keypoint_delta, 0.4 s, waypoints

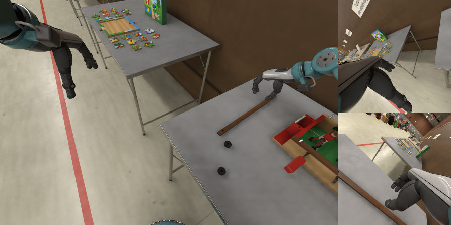R 377 429 448, 0 100 0, -56 0 83, 36, tips 15 22 125, 22 73 126, 4 72 125. L -214 236 305, 0 100 -3, -8 -3 -100, 96, tips 15 12 123, 21 -106 124, 4 -106 125. Base. Camera 554, 0 77 63, 100 0 0

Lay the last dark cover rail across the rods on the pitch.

R497612498502499499502500499t500500500i500500500m500500500 L500500500 B500500500
